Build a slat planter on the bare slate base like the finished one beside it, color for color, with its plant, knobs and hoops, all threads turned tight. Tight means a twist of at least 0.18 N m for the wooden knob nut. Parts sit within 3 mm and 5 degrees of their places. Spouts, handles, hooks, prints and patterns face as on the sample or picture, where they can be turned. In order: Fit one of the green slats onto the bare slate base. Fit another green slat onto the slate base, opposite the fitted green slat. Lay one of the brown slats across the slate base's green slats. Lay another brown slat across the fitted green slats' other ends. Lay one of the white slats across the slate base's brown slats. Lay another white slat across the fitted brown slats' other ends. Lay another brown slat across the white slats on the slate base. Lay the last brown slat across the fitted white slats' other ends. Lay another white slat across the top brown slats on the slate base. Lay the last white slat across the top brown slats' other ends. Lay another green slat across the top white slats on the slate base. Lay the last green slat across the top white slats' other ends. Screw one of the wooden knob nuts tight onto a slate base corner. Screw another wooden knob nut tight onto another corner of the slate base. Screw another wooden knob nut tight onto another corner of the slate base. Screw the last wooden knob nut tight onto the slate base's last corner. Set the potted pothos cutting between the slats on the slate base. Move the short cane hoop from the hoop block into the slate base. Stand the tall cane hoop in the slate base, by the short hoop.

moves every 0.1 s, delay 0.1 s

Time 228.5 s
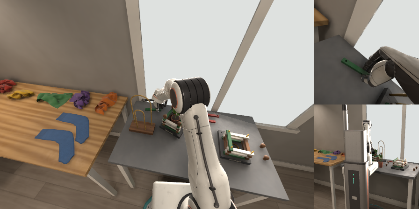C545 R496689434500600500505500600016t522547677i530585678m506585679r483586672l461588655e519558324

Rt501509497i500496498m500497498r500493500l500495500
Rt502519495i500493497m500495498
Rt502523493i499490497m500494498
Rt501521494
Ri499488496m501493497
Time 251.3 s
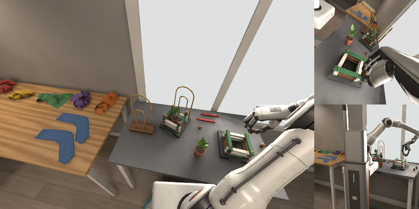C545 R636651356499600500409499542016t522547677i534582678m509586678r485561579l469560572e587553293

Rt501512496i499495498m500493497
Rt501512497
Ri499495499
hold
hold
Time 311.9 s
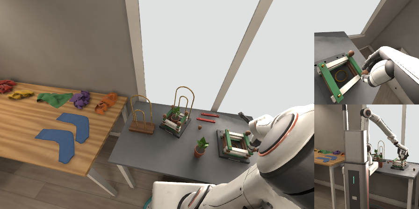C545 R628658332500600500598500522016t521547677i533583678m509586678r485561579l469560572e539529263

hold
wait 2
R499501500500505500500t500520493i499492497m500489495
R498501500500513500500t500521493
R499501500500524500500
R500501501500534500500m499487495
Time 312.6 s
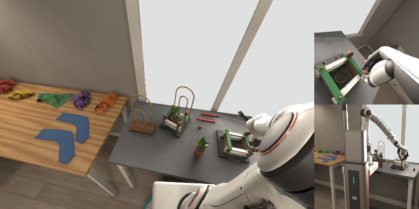C545 R627658332500600501599499513016t520548676i534583678m509587678r485561579l469560572e539529264

R500500501499542500500t502520494
R500500501499546500500
R500500501499548501500
R500500501500548501500
R500500501500548501500
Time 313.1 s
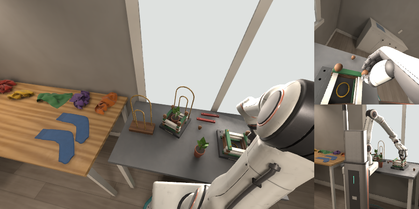C545 R628658333501600501579500439016t519548676i534583677m509587678r485561579l469560572e550532281

R500500501500548501500
R500500501500548501500
R500500501500548501500
R500500501500549501500t503519494m500486494
R500500501501549501500
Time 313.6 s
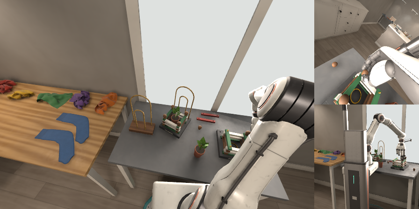C545 R629658332501600500509500400015t519549676i534583678m509587678r485561579l469560572e566543297

R500499501501548501500
R500499501501548501500
R500499501502548500500
R500499501502547500500
R500499501502536500500
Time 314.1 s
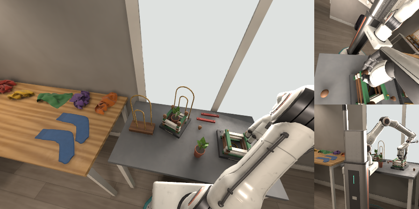C545 R629659332501600498425499434015t521549676i534584678m509588678r485561579l469560572e580550297

R500499501502525500500
R499499502502513500500
hold
R500499502501501500500
hold
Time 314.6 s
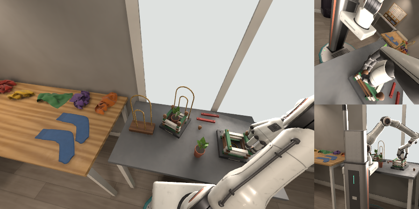C545 R629659331500600499403500477016t521549677i534584678m509587678r485561579l469560572e583550292

Rt501514496i498493498m499489496
R501498501t500505499i499498500m500496499
R501498499501499500500t500499500i500501500m500501500
R501498499501497500500t500499500i500501500
R501498500501494500500t500498499i500501499m500501499
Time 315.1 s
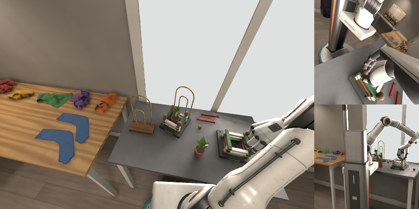C545 R629658331500600499403500477018t521548677i534585678m509588679r485561579l469560572e583550292

R501499500501487499500t500498499i500502499m500501499
R501499500500478499500t500494500i500505499m500504499r500499502l500499502
R500499501500467500500i499505500l500500504
R499499502500458500500m500502499r500497508l500498505
R498499502499456500500r500498506l502497508
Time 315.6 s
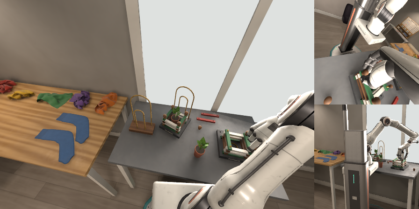C545 R630658331500600501416500445029t521543676i534591677m509594678r485560581l468559574e581550296

R498499502499455500500m500499500
R498499502499455499500m500498500r501498505l501500504
R498499501500455499500i500499500l500500503
R497499501500454500500r500499504
R497499501499455500500m500499500r500500503
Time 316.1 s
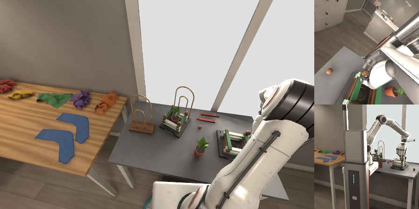C545 R629658332500600501486501401030t521541676i534592678m509593678r486556590l469557582e569544297

R497499500499455499500r500501502l501499501
R497499500500455499500r500501502
R497498499500455500500
R497499499500455500500
R497499499501456499500
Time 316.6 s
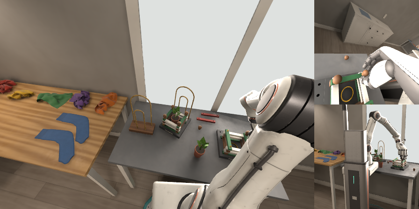C545 R629658333499600500567500426029t521541676i534591678m509592678r486557594l470555585e554534285

R496499498501455499500
R497499497501455500500
R497500498501457500500
R498499498501467500500
R498499498501478500500
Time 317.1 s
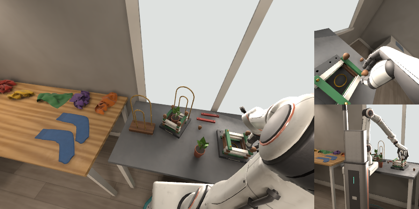C545 R627658333500600499600500502029t521541676i534591678m509592678r486557594l470555585e541529267

R499499499501489499500
R500499499501497499500
hold
R500499500
hold
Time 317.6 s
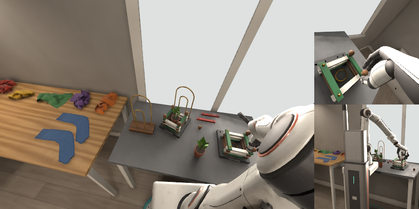C545 R627658332500600500597500522029t521541676i534591678m509592678r486557594l470555585e539529263

hold
Rt500505500i500496500m500495500
R500500500
R500500500500501500500i500496500m500495500
R499500500500502500500t500504500i500496500m500501500
R499500500500503500500t500504500i500496500
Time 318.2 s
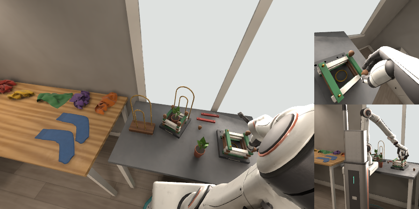C545 R627658332500600500598499521021t521546677i534587678m509589678r486557594l470555585e539529263

R500500500500505500500t500504500i500496500
R500500500500512500500t500503499i500499500m500496499r500500499
R500500500500521500500t501511496i499496498m499492497r500500496l500501497
R501500501500532500500t502518494i498493497m499490497l501500496
R502499501499540500500t502520493i498491496m499490496r500500496l501501496
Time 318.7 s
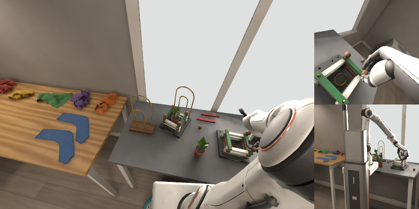C545 R627658332500600501600500495017t521548676i534585678m509589678r486557592l470556583e541529266

R502499501499543500500i498492497r500500496l501501496
R502499501499545500500i499492498r500500496
R502498501499545501500r500501496l500501497
R503498501500544501500r500501496l500501497
R503498500500544500500
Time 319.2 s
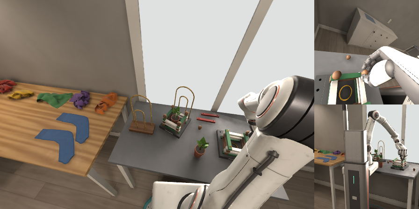C545 R628658333501600500563500422015t521549676i534584677m508588678r486557586l470557577e552534284

R503498500500545501500m500490496r499501496l500501497
R503498500500545501500
R503498499500545501500i498492497r499501497l500501497
R502498499501545500500
R502498499501545500500m500489496r500502498
